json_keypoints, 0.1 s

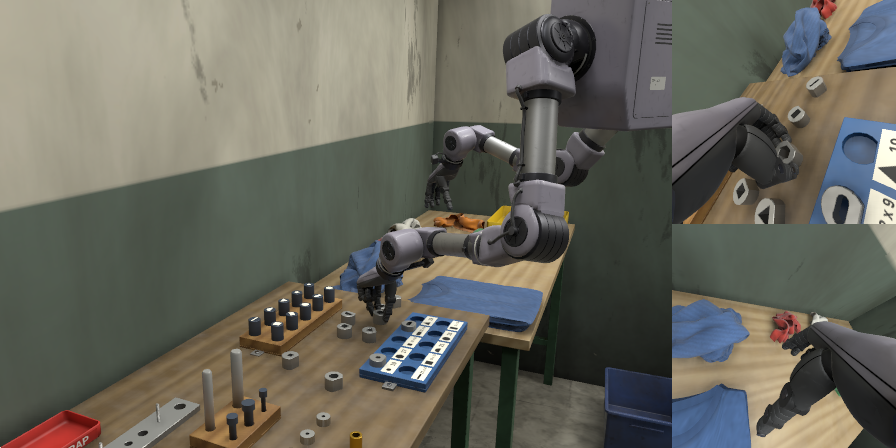R 623 -93 207, -13 -1 -99, 97 -19 -12, 96, tips 15 -12 123, 26 105 124, 5 106 125, -16 106 122, -40 102 103. L 352 338 38, 1 0 -100, -99 11 -1, 29, tips 15 -24 124, 22 -67 125, 5 -68 125, -12 -41 57, -27 -39 53. Base. Camera -702 1149 585, 82 -53 -24, -54 -84 0
{"right": {"points": [638.0, -91.3, 325.9, 566.3, -81.5, 213.9, 679.2, -103.6, 199.7], "thumb": [15.0, -12.1, 123.1], "index": [25.9, 105.4, 124.4], "middle": [5.0, 106.3, 125.3], "ring": [-16.1, 106.2, 121.7], "little": [-39.7, 102.0, 103.2]}, "left": {"points": [350.9, 338.6, 157.5, 327.4, 341.2, 37.4, 375.7, 335.6, 37.6], "thumb": [15.0, -23.8, 124.2], "index": [22.3, -67.3, 125.4], "middle": [5.0, -67.6, 125.3], "ring": [-11.6, -40.8, 57.2], "little": [-27.4, -38.5, 52.6]}, "base": [0.0, 0.0, 0.000]}

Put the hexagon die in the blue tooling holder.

{"right": {"points": [637.9, -90.8, 325.8, 566.2, -80.9, 213.9, 679.2, -103.1, 199.7]}, "left": {"points": [320.5, 358.0, 181.4, 304.7, 364.5, 61.4, 336.5, 352.0, 61.4], "thumb": [16.8, -44.1, 118.3], "index": [21.4, -56.0, 122.4], "middle": [5.0, -56.3, 121.3], "ring": [-11.4, -40.9, 57.0], "little": [-27.2, -39.0, 51.6]}, "base": [-0.3, 0.0, 0.000]}
